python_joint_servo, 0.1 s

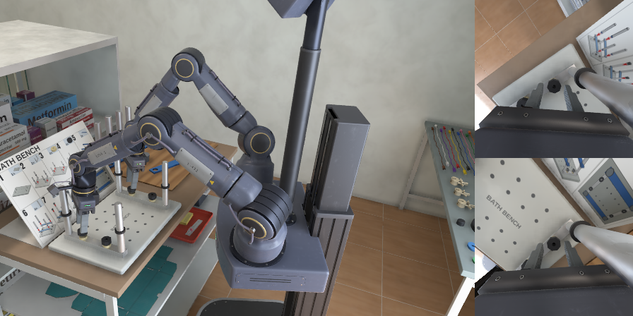R joints -10 46 -29 98 11 31 -50, 510 -263 815, 12 7 -99, 52 -86 0, 42. L joints -31 72 -20 61 -7 52 58, 606 1 814, 12 7 -99, 52 -85 0, 42. Torso joints 502. Base. Camera 188 979 1618, -5 -88 -47, -100 1 8
right.servo_j([-0.172, 0.801, -0.498, 1.706, 0.186, 0.533, -0.879])
right.gripper.move(0.042)
left.servo_j([-0.535, 1.254, -0.353, 1.061, -0.130, 0.905, 1.021])
left.gripper.move(0.042)
torso.move(0.502)
base.move(0.000, 0.000, 0.000)

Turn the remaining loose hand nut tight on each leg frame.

right.servo_j([-0.139, 0.842, -0.474, 1.703, 0.196, 0.489, -0.892])
left.servo_j([-0.523, 1.296, -0.351, 1.044, -0.131, 0.886, 1.019])
